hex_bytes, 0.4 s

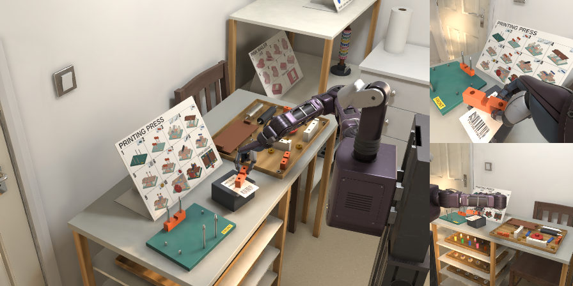R 104 1020 1376, -16 89 -43, -93 0 36, 15, tips 13 25 104, 20 52 106, 5 52 105, -8 36 47, -18 35 43. Base. Camera 1153, 0 55 84, 100 0 0

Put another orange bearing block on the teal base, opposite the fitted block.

C7682699076381691FFE98007D780F80680F8047F880C80C800800800800800800800800800
